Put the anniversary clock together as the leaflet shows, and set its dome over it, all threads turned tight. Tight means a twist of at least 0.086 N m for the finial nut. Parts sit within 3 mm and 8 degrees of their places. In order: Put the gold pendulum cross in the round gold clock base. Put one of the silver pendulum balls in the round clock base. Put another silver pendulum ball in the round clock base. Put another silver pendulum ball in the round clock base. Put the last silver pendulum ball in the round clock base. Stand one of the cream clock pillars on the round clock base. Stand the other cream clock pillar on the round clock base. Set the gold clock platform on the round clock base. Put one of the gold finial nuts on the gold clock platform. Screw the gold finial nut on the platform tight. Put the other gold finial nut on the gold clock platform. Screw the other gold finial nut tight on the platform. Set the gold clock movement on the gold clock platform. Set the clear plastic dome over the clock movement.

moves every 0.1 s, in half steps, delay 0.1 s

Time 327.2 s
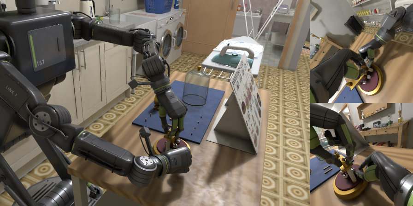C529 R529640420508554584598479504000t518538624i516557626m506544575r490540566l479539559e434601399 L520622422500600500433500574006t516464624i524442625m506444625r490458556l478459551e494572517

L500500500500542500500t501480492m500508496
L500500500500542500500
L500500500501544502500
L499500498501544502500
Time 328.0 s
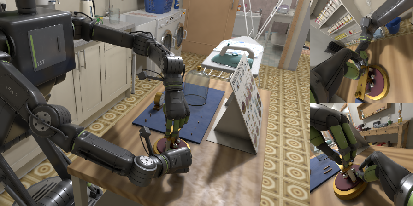C529 R529640420508554583598479504000t518538624i516557626m506544575r490540566l479539559e434601399 L520622422500600500487500599005t515463624i525442625m506444625r490457556l478459551e494575517

hold
hold
L497500499502502499500t500481493m500507497
L497500499502512499500
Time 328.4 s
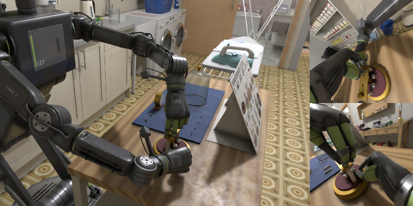C529 R529640420508554583598479504000t518538624i516557626m506544575r490540566l479539559e434601399 L520622422500600499495501600005t515464624i525442625m506444625r490457556l478459551e494576516

L497500499500524500500
L497500499500536500500
L499500498502542499500
L499500498503542501500t501482493m500506497
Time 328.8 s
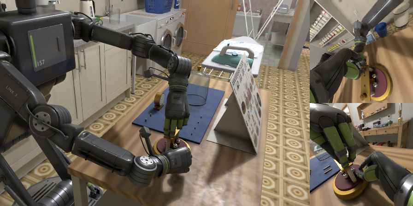C529 R529640420508554583598479504000t518538624i516557626m506544575r490540566l479539559e434601399 L520622422500600499512501599006t515464624i524443625m506444625r490457556l478459551e493576513

L497498499502542499500
L499498498502540499500t500483493i497510496
L499500498500534500500
L497498499500520500500
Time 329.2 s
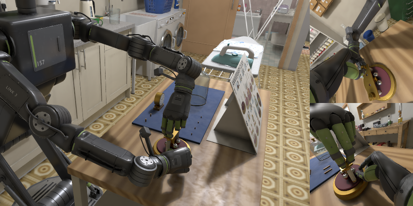C529 R529640420508554584598479504000t518538624i516557626m506544575r490540566l479539559e434601399 L520622422500600500541500591006t515464624i524443625m506444625r490457556l478459551e490575503

Lt501481493
Lt501478491i497511495m500507497
Lt501477491i497512495
Lt501483494i498509497m500506498
Lt500494498i500503499m500502499
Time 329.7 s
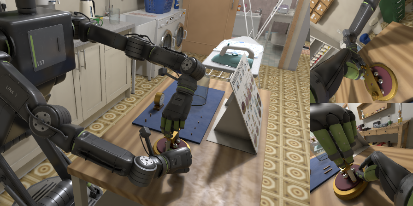C529 R529640420508554583598479504000t518538624i516557626m506544575r490540566l479539559e433601399 L520622422500600499549501587006t515464624i523443625m506444625r490457556l478459551e488574498

Lt500501500i500499500m500499500
Lt500503500i500497500m500497500
Lt500505500i500495500m500495500
Lt500505500i500493500m500492500r500502504l500500503
Rt482487500 Lt500505500i500495500r500501503l500501503
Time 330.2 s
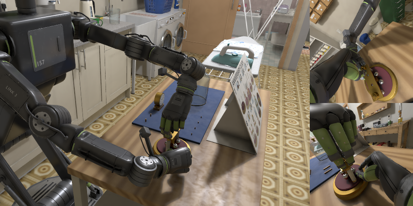C529 R529640420508554584598479504000t518538624i516557626m506544575r490540566l479539559e433601399 L520622422500600500549500587015t515469624i524439625m506440625r490457556l478459551e488574498

Lt500502500r500502507l501502506
Lr500500504l500501503
Lr500500504
Lr500500502l500500502
